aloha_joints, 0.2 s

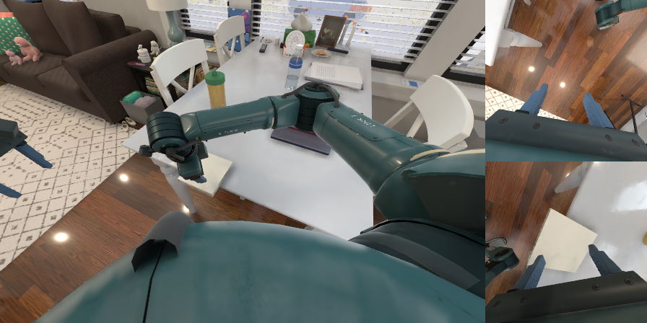R joints 78 13 -88 103 -122 101 2, 438 -10 70, 33 -16 -93, 94 -5 34, 83. L joints 95 64 -89 98 -87 95 -84, 462 349 156, -1 0 -100, -88 47 0, 68. Torso joints 291. Camera 101 -26 473, 59 -21 -78, -34 -94 0
[1.650, 1.116, -1.556, 1.703, -1.519, 1.656, -1.466, 0.62, 1.353, 0.219, -1.544, 1.793, -2.125, 1.757, 0.035, 0.76, 0.291]

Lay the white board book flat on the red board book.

[1.651, 1.116, -1.555, 1.703, -1.519, 1.657, -1.466, 0.62, 1.403, 0.191, -1.604, 1.799, -2.107, 1.750, 0.218, 0.79, 0.291]
